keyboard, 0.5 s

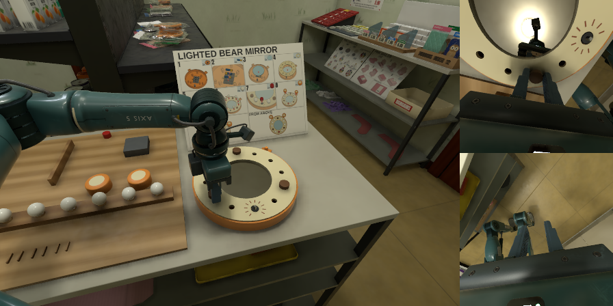R 386 289 95, 0 100 0, 93 0 -36, 30. L -36 393 342, 0 100 0, 32 0 -95, 26. Base. Head 17 39. Camera 446, 0 63 78, 100 0 0

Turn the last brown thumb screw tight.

L> q12 z7
